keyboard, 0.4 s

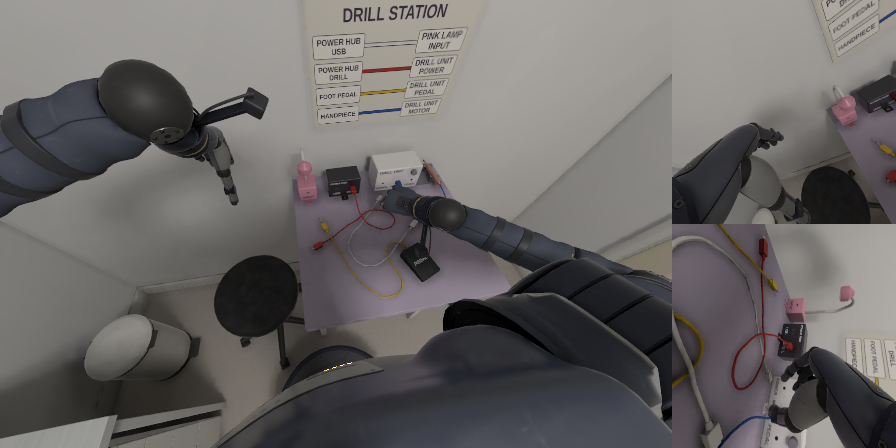R 189 538 456, 24 71 66, -94 0 35, 23, tips 15 21 125, 15 73 125, 7 44 74, -10 40 66, -22 39 59. L -210 309 331, 0 100 0, 36 0 -93, 96, tips 15 12 123, 21 -106 124, 4 -106 125, -13 -107 122, -28 -104 102. Camera 614, 0 82 58, 100 0 0

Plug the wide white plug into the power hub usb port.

R> d38 f5 s20 e11 x1
